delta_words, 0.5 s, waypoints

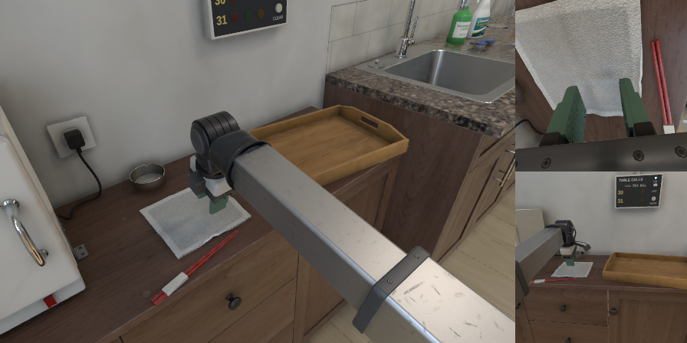R -113 448 541, -17 96 21, 61 27 -74, 39. Camera 530, -2 57 82, 100 3 0

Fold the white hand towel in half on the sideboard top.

R left 20 up 55 away 137 tipnear 12 tipright 10 open 9
